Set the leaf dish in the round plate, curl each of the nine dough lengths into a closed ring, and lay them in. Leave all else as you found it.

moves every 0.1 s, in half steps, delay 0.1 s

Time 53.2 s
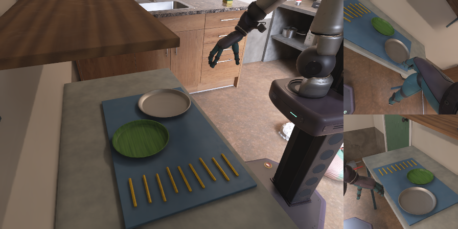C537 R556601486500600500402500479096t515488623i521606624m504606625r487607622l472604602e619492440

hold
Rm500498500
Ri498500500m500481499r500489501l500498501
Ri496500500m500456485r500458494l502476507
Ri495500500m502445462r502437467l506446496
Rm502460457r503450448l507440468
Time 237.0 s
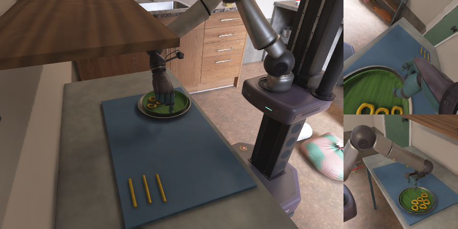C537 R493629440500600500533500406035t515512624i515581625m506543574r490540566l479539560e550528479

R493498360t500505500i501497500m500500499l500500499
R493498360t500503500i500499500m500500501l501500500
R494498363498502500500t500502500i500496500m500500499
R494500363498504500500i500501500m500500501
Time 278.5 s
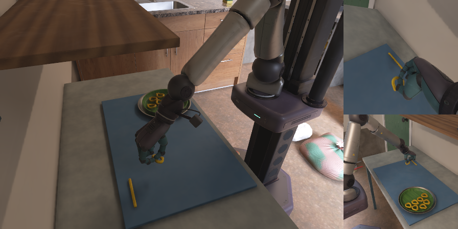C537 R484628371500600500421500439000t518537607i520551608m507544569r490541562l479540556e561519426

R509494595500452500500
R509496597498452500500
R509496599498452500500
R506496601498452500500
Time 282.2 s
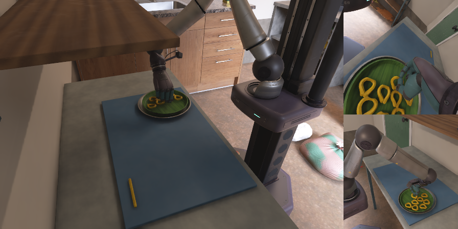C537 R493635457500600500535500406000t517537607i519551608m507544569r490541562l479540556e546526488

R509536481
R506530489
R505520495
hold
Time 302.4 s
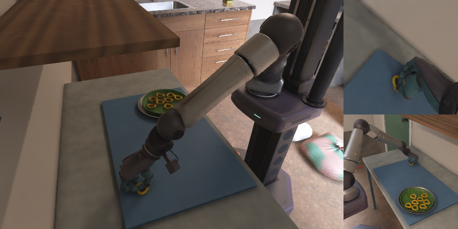C537 R472643354500600500405500469000t517538607i519552608m506543571r490540563l478539557e565541395

R508424532500468500500r500501499
R514424555498458500500
R520436581498452500500
R523454596498452500500
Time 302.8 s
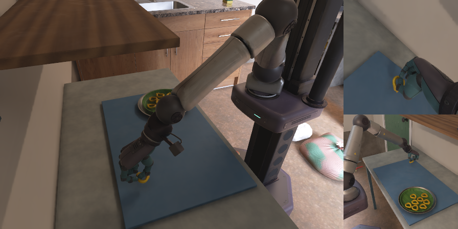C537 R474632359500600500412500453000t517538607i519552608m506543570r490541562l478540556e560527412

R528472605500450500500
R530484607500450500500
R529492609500450500500
R529494609500450500500
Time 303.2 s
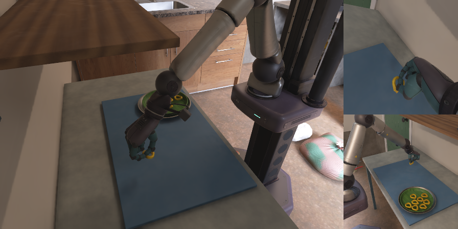C537 R478627376500600500428500430000t517538607i519552608m506543570r490541562l478540556e551519439

R529496611500450500500
R529496611500450500500
R529498611498450500500
R529498611498450500500
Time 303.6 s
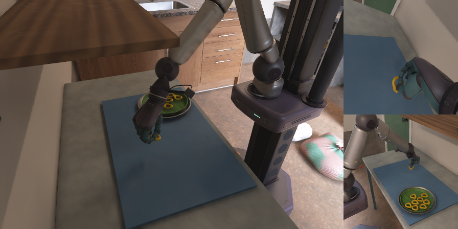C537 R482627392499600500448500415000t517538607i519552608m506543570r490541562l478540556e549518456

R529500611498450500500
R529498611500450500500
R529500611500450498500
R529500611500452498500
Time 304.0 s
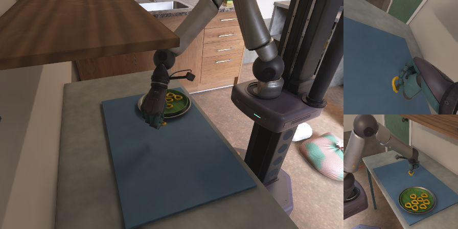C537 R487627410499600499474499403000t517538607i519551608m506543570r490541562l478540556e549519472

R529500611500452498500
R529500611500452500500
R529500609500450500500
R529500609502450500500e504508533
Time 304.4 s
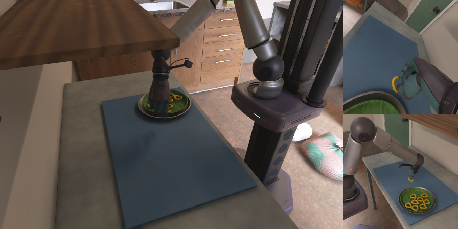C537 R492627428500600499502499400000t517538607i519551608m506543570r490541562l478540556e551520482

R531500609502450498500e503508529
R530500615502460498500
R533500624500474498500
R531502619
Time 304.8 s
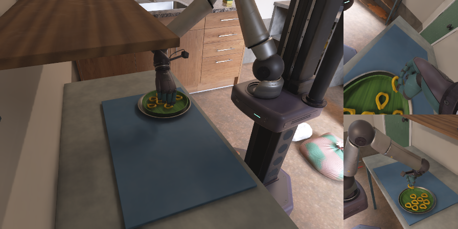C537 R496627446499600499530500404000t517538607i519551608m506543570r490541562l478540556e552521488

R528504603
R521506575
R514508547
R508506524
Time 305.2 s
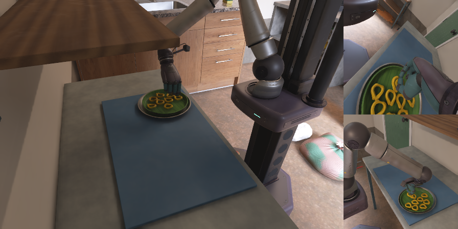C537 R501627464500600499535499406000t517538607i519551608m506543570r490541562l478540556e556521493

R504504509
R504502503502500500500
hold
hold
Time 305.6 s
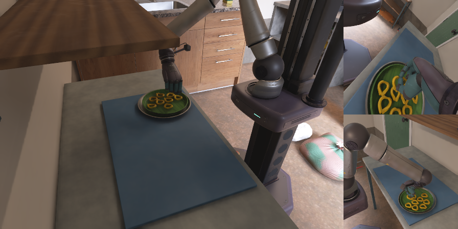C537 R502628467500600500535500406000t517538607i519551608m506543570r490541562l478540556e557522494

hold
hold
hold
R500500498
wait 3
R502512498
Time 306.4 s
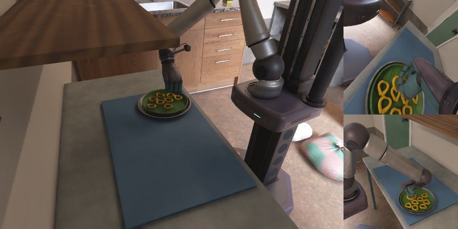C537 R502629467500600500535500406000t517538607i519551608m506543570r490541562l478540556e556522493

R505526495
R508536487
R512538478
R513538474
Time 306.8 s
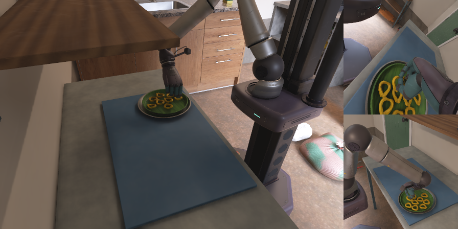C537 R502633466500600500535500406000t517538607i519551608m506543570r490541562l478540556e555523494

R511538474
R507534481
R506530489
R503518494
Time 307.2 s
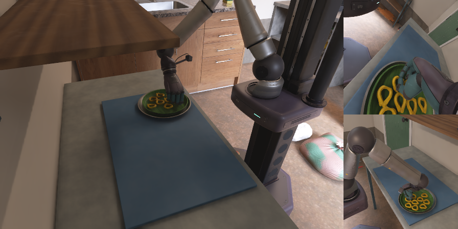C537 R504639462500600500535500406000t517538607i519551608m506543570r490541562l478540556e552525495

hold
R502502498
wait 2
R502498500t501502499i501498499l501500500
R502496500t501499499i500503499m500500502r500499501l501500501
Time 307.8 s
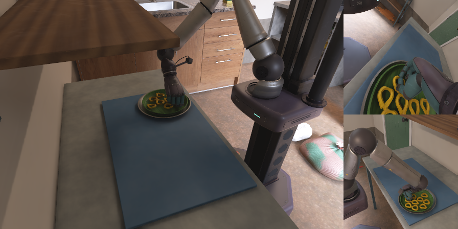C537 R504641461500600500535500406000t517538607i519551608m506543570r490541562l478540556e551526496

Rt500496500i499508500m500499503r500500502l501499503
R502494500t500495500i498509500m500500504r500500502
R502478500r500500502l500500502
R502458500r500500502l500500501
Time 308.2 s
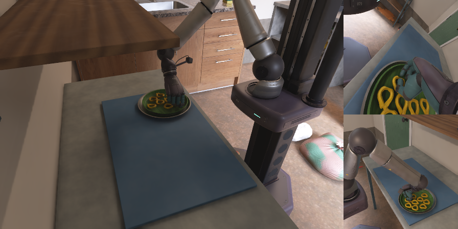C537 R504640462500600500535500406002t517534607i518559608m506543573r490541564l479539559e551526496

R500438500i500501500
R500432500r500499501
R502448500
hold
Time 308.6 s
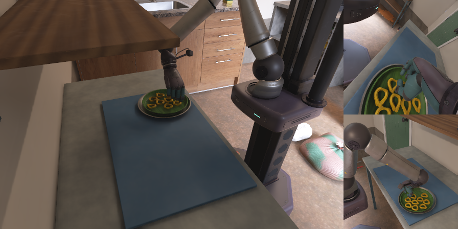C537 R504631462500600500535500406004t517533607i518561608m506543574r490540566l479539559e555522493

R502490500
hold
hold
R499480484t500494500i499506500
R496458467t499484501i498518500
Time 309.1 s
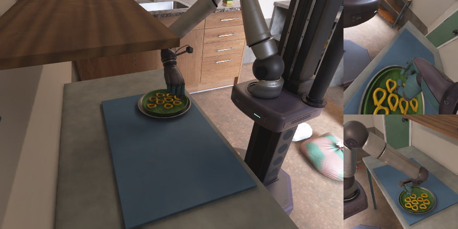C537 R504629462500600500535500406005t517533607i518561608m506543574r490540566l479539559e557520492

R491430446t497481510i497525514
R490412433t498480515i498518515
R487402425t499485513
R487402425i500503504
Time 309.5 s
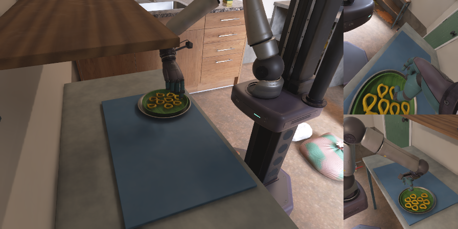C537 R502617453500600500535500406041t515510619i515587622m506543574r490540566l479539559e562516485

R489418435t500497502i500502501
R492438452
R495458469
R497474481
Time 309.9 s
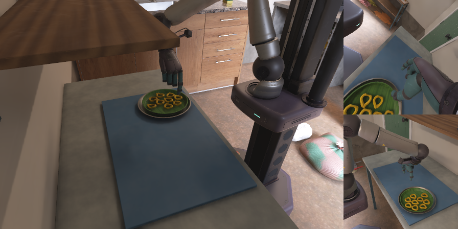C537 R500605443500600500535500406047t515504623i515589624m506543574r490540566l479539559e564513480

hold
R501494496
hold
hold
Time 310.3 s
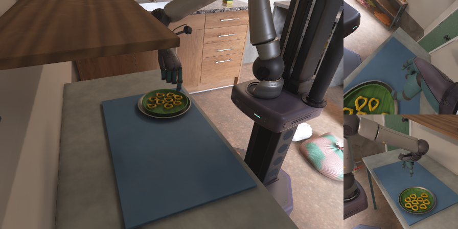C537 R500602441500600500535500406047t515504623i515589624m506543574r490540566l479539559e565513479

hold
hold
hold
hold
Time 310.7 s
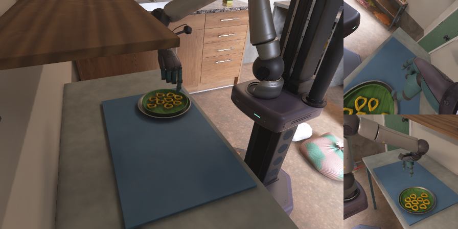C537 R500602441500600500535500406047t515504623i515589624m506543574r490540566l479539559e565513479

hold
hold
hold
hold
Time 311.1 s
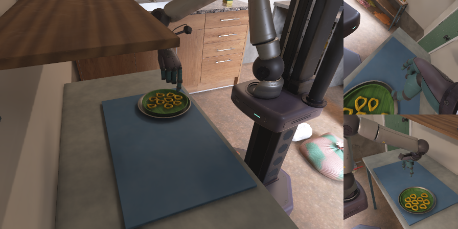C537 R500602441500600500535500406047t515504623i515589624m506543574r490540566l479539559e565513479

done
